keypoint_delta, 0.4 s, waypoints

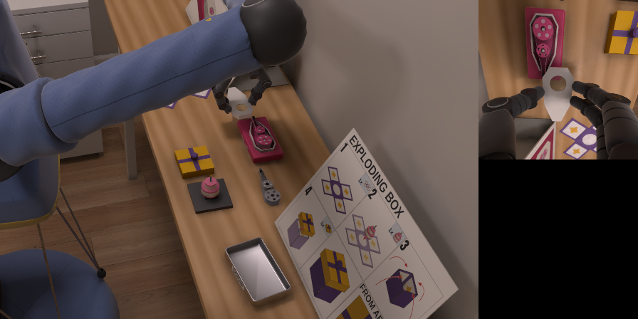R 74 1157 1373, 0 100 0, -96 0 -29, 47, tips 0 -36 176, 15 34 178, -15 33 178. Base. Camera 1239, 5 71 71, 100 -6 0

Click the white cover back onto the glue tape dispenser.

R556504429485499494513499503t500519495i500483496m500485496 B500500500
